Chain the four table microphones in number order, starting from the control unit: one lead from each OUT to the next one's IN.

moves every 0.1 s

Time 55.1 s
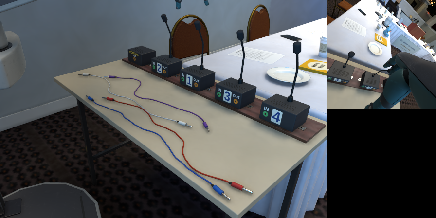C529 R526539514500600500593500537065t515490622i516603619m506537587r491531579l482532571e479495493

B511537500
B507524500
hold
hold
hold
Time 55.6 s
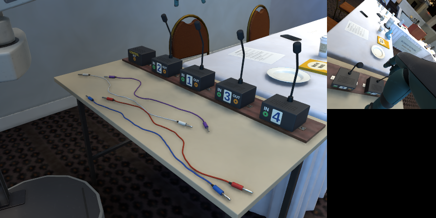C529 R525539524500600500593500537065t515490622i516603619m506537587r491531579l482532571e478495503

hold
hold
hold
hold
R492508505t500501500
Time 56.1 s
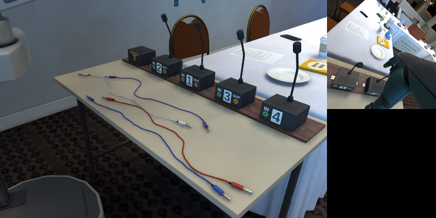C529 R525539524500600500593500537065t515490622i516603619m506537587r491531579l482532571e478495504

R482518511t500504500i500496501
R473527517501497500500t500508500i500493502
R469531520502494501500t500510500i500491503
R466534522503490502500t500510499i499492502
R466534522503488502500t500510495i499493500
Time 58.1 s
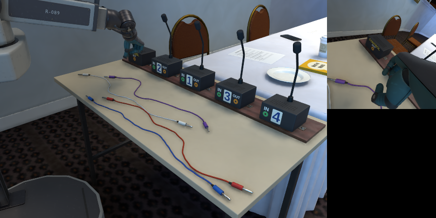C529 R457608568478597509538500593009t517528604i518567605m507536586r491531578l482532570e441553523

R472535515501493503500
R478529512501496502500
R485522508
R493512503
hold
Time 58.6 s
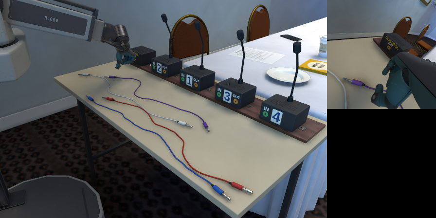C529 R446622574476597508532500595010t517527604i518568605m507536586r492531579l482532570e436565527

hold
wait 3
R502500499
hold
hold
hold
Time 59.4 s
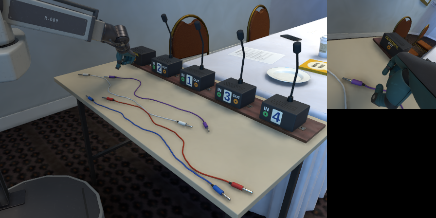C529 R446622573476597508532500595010t517527604i518568605m507536586r492531579l482532570e436565527

R493505502500499500500
R484510504
R479515505
R480518504500499500500
R484523503
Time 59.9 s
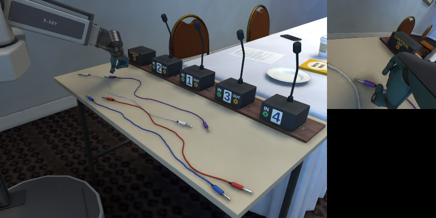C529 R438629576476597508530500595010t517527604i518568605m507536586r492531579l482532570e430569529

R489524502500499500500
R493520502
R498515501
R500508500
R501502499
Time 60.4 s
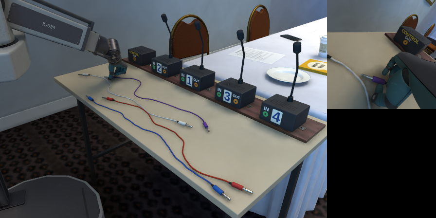C529 R435637576476597508529500596010t517527604i518568605m507536586r492531579l482532570e427577530

hold
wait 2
R501502500
R501504500
R501505499
R501505499
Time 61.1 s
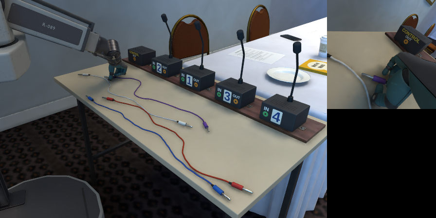C529 R435638576476597508530500596010t517527604i518568605m507536586r492531579l482532570e427578530

R501504499
R501499499i500501501
hold
R501500500
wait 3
Rt500503500i500497500
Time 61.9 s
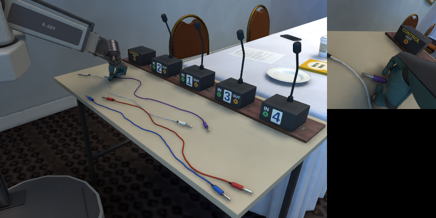C529 R435638576476597508530500596010t517527604i518568605m507536586r492531579l482532570e427578530

Rt500505500i500495500
hold
Ri500495499
Ri501495499
Rt500501500i501495499
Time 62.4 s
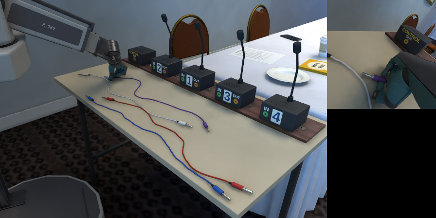C529 R435638576476597508530500596001t517532604i519561604m507536586r492531579l482532570e427578530

Rt500502500i501495499
Rt500503500i500495499
Rt500502499i500498499r500500499
Rt501509495i501492495m500499498r500499497l501500498
Rt502515491i503486490m500498496r500499496l502499496
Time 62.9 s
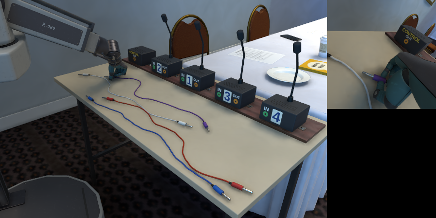C529 R435638576476597508530500596000t518535604i519557603m507536585r492531577l482532569e427578530

Rt502518489i504484487m500498496r500499496
Rt502518489i504483488m500498496r500499496l502499496
Rt502520487m500498496r500499496l501499496
Rm500499496r500499496l501499496
Rm500499496r500499496l501499496
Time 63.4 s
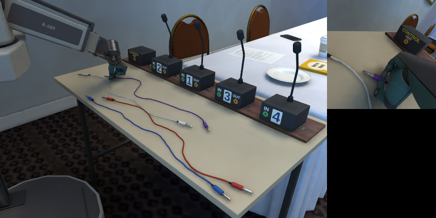C529 R435638576476597508530500596000t518536605i519556603m507533579r492529572l483530563e427578530

Rt502519486m500499496r500499496l501500496
Rm500499496r500499496
Rm500499496r500499496l500500498
Rm500499496r500499496l500500498
R502500500
R503495501t502519485m500500497r500500497l500501499
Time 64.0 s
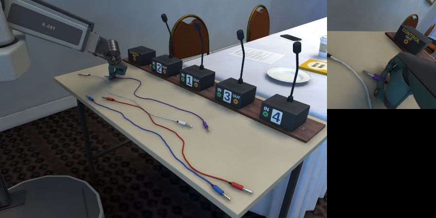C529 R435638576476597508530500596000t518536605i519556603m507532573r492528566l483530558e427578530

R505485504
R506478508500504501500
R507477511500512501500
R507482512500517500500i504484489m500501499r500501498
R507486512500519499500
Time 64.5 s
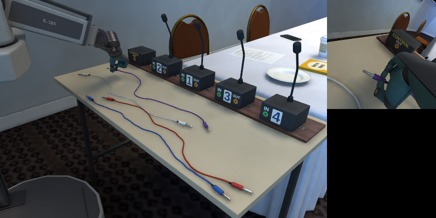C529 R438629581476597511543500591000t518536605i519556603m507532571r492528565l483531557e426570533

R506490512500520500500
R505491513500520500500
R505491514500520500500
R503492513500520499500
R501494512501520499500
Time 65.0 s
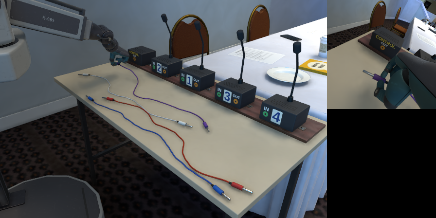C529 R440624588482597517571501570000t518537605i519556603m507533570r492529564l483531557e418566539

R498495510501520500500
R497496507500520500500
R496497505500520500500
R496498504500520500500
R496499503500520500500
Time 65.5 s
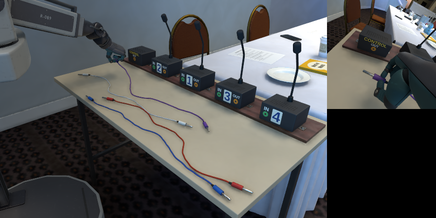C529 R438622592490597523591500541000t518537605i519556603m507533570r492529564l483531557e408565546

R496499502500520500500
R496500502500520500500
R498501503500520500500t502519484i503484490
R499502504500520500500
R499503504500520500500
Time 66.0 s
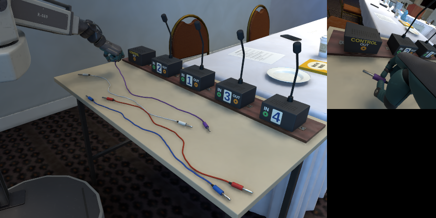C529 R437622594499597525600500506000t518537605i520556604m507533570r492529564l483531557e401565555

R500503505499520500500
R501503506499520501500
R502503507500520501500
R503504507500520500500
R503504508500519500500
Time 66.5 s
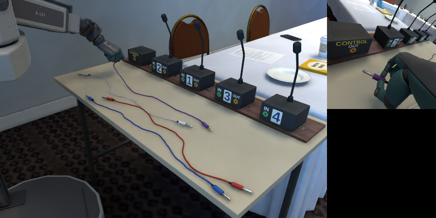C529 R437624597507597524595500470000t518537605i520557604m507533570r492529564l483531557e398567568

R503504508499519500500
R504504508499520501500
R505504509500520501500
R505504509500519500500
R505504509500519500500
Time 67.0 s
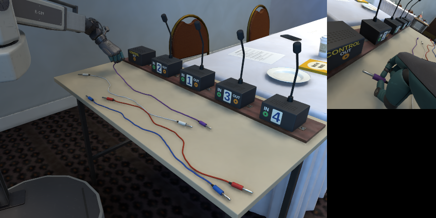C529 R439626601515597520579500439000t518537605i520557604m507533570r492529564l483531557e400570584

R507505510500519500500
R510506512500515501500
R514508515499509501500t502519483
R513508513
R508505506500501500500
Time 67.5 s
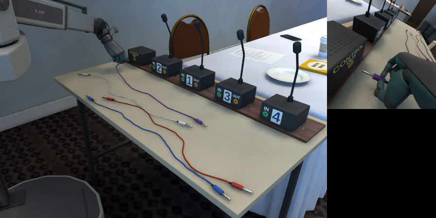C529 R444630608518597515564500423000t518537605i520557604m507533570r492529564l483531557e407574597

R503501501
hold
hold
R502499500
R503499502499502501500
R505499503499503502500
